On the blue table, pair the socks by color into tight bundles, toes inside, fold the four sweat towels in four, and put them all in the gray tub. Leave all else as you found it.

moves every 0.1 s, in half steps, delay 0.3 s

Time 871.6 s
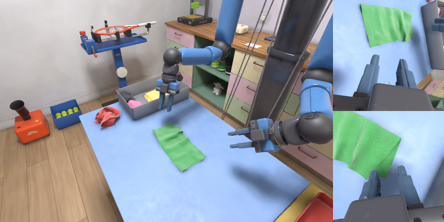C538 R497629415483594470412500548030e569584481 L553618357433561542494440579030e637584398

R524506492500526500500
R525506491499528499497
R525508491499530499500
R525510491500530500500
R524508490500530500500
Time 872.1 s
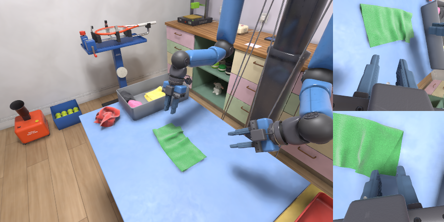C538 R503631413477594475427500568026e573584483 L553618357433561542494440579030e637584398

R522508488500530500500
R520512488500528500500
R517514491501526499500
R514516491500526497500
R513520490499528499500
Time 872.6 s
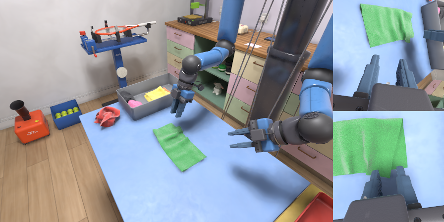C538 R509634410471594482446500584026e574584484 L553618357433561542494440579030e637584398

R510524490500528500500
R508526491500526500500
R510524493500520500500
R508520494500516500500
R503510497500510500500
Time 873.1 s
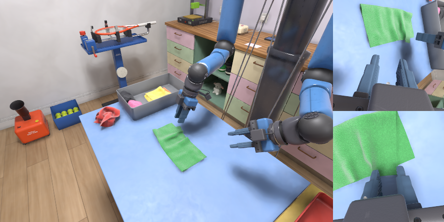C538 R513641407468594491472500596026e573584481 L553618357433561542494440579030e637584398

hold
R500500500
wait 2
R500504500
R499510501500498500500
R497514503
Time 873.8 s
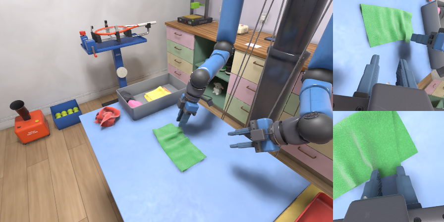C538 R513643406467594493478500598026e572584480 L553618357433561542494440579030e637584398

R496516504499498501500
R494516503
R497516503500498500500
R496516501500496500500
R496516501
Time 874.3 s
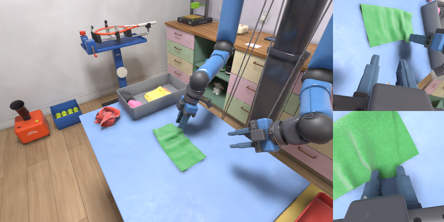C538 R512647407467594492477500597026e572584480 L553618357433561542494440579030e637584398

R497514500500498500500
R499512501
R499506501
hold
hold
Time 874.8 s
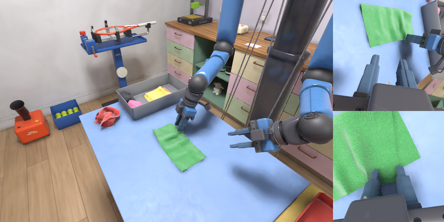C538 R511651407467594491474500597026e572584480 L553618357433561542494440579030e637584398

hold
R500502500
hold
R500502500
R500502500499500501497
R500504500499500501508
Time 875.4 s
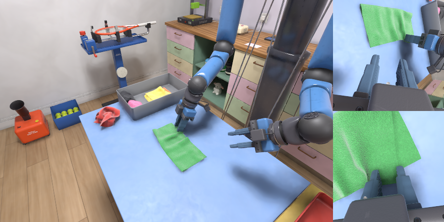C538 R511651407467594491474500597026e572584480 L553618357433561542494440579030e637584398

R501504501
hold
hold
hold
R500506503501500499497
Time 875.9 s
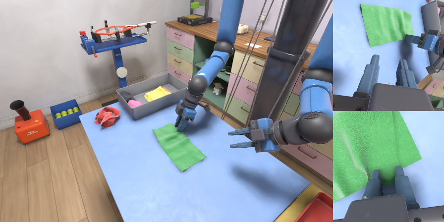C538 R511652407466594490474501597024e572584480 L553618357433561542494440579030e637584398

hold
R500504503500500500495
hold
R500504500501500499496
hold
R500506503500500500497
hold
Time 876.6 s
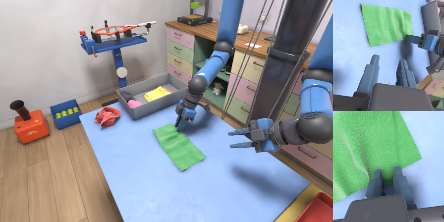C538 R511652407467594490474501597015e572584480 L553618357433561542494440579030e637584398

R500504503503500500497
hold
R500506500500500500497
hold
R501504501500500500497
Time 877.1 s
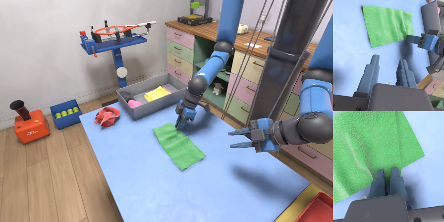C538 R511652407467594491474500597007e572584480 L553618357433561542494440579030e637584398

hold
hold
hold
hold
hold
hold
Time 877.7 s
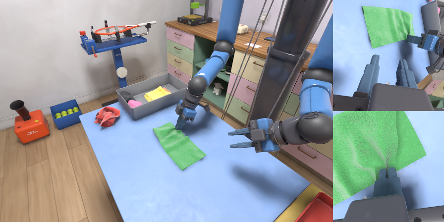C538 R511652407466594491474500597002e572584480 L553618357433561542494440579030e637584398

hold
R499494501501498499500
R497488503501496499500
R496482501501494499500
R496476501500494500500
R494474500500494500500
R493476502501492499500
R483478503500486500500
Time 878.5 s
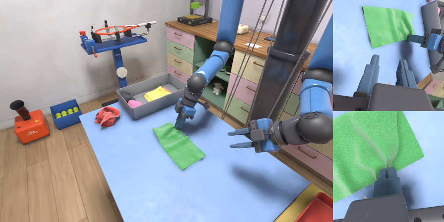C538 R510647408467594490470500595002e572584481 L553618357433561542494440579030e637584398

R477480506500484500500
R475482509500482500500
R473486510500482500500
R479496513500484500500
R488506513500488500500
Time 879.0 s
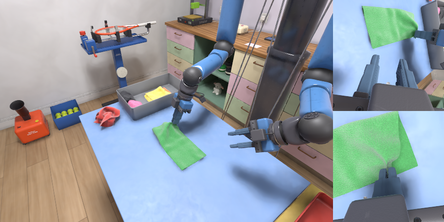C538 R506642409469594486458500591002e572584481 L553618357433561542494440579030e637584398

R495518514500490500500
R497528514500492500500
R500528508
R500524503
R500520500
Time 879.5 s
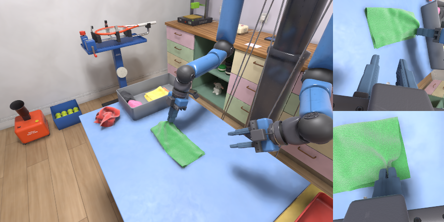C538 R502646413472594482447500585002e572584482 L553618357433561542494440579030e637584398

R500514500
R500508500
R500502500
hold
hold
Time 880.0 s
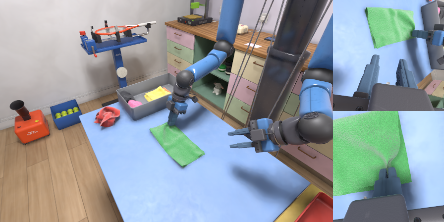C538 R502650413472594482447500585002e572584482 L553618357433561542494440579030e637584398

R501500501
R504500504
R504500504
R503500506
hold
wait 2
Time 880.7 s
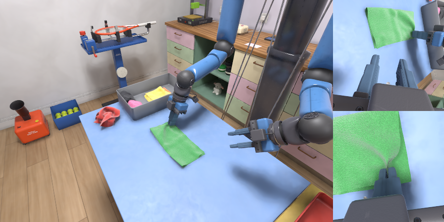C538 R503650414472594482447500585002e573584483 L553618357433561542494440579030e637584398

R500500500500500500520
hold
hold
hold
hold
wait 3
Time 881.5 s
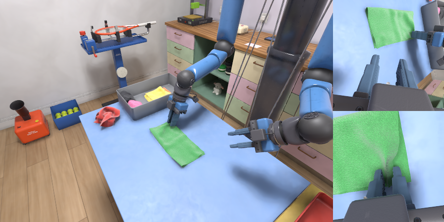C538 R503650414472594482447500585022e573584483 L553618357433561542494440579030e637584398

R501496501500500500504
R501488501
R501478504500498500509
R501470504
R501468501501500499507
R501466493503500497500
R501466484504500496507
